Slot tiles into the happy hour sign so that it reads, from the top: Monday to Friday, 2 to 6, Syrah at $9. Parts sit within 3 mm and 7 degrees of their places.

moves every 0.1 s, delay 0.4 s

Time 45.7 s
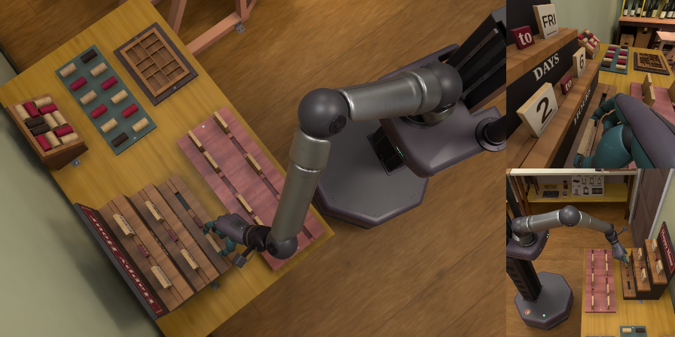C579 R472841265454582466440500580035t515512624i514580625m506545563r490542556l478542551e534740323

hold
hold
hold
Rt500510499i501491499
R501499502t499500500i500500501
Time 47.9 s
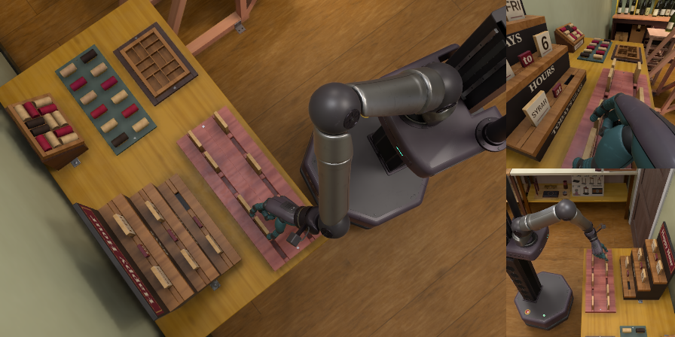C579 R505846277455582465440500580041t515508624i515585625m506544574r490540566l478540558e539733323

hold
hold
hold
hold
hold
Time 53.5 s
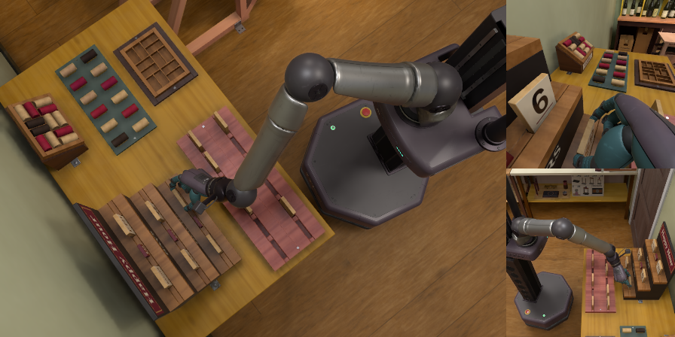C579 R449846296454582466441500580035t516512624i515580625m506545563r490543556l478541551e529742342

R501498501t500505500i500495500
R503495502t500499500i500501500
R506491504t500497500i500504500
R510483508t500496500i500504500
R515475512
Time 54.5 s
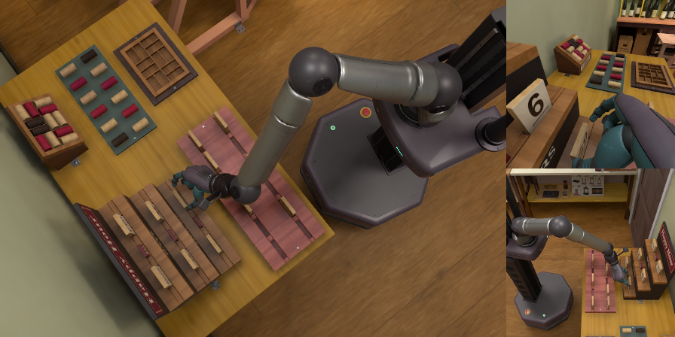C579 R452841299454582465441500580042t516508624i515584625m506545563r490543556l478541551e531738344

R537460528r500499504l500501503
R535467526
R530475523m500500501r500500502l500500503
R523484518
R517491513
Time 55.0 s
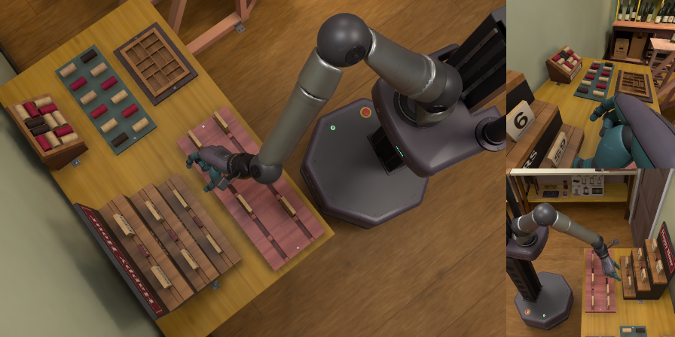C579 R466822309454582465440500580041t515508624i515585625m506543573r490540564l478539556e546717354

Rl501500501
R505498504
hold
hold
hold
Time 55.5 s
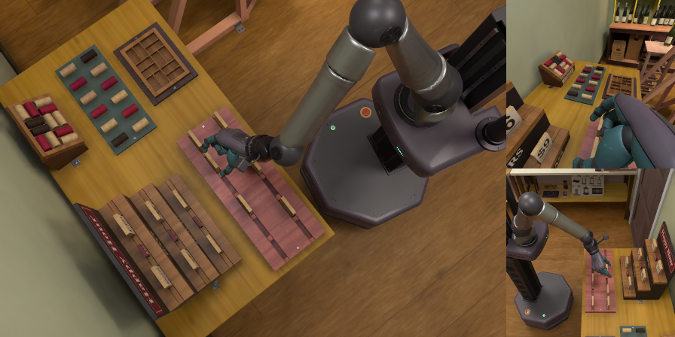C579 R476815316454582465441500580041t515508624i515585625m506543574r490540566l478539559e557709357

hold
hold
hold
hold
hold
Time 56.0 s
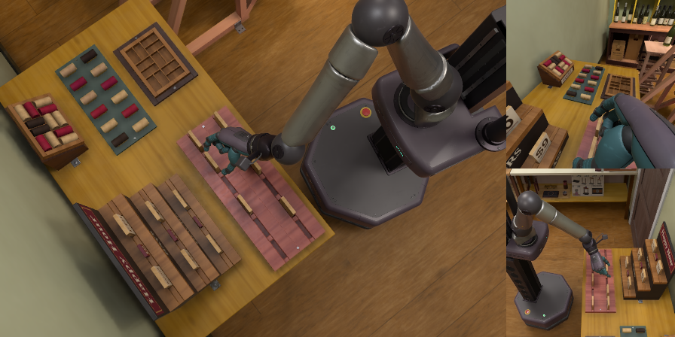C579 R476815316454582465441500580041t515508624i515585625m506543574r490540566l479539560e557709357

hold
hold
hold
hold
hold
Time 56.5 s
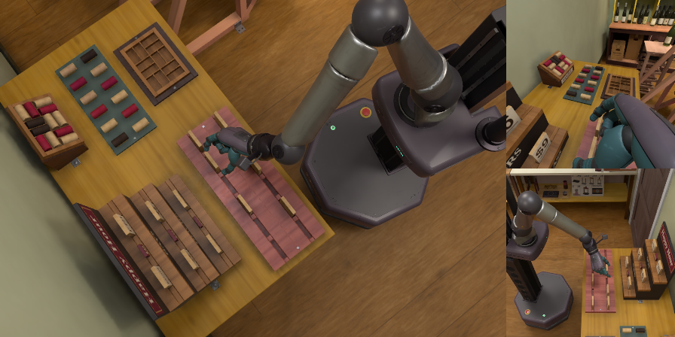C579 R476815316454582466440500580041t515508624i515585625m506543574r490540566l479539560e557709357

done
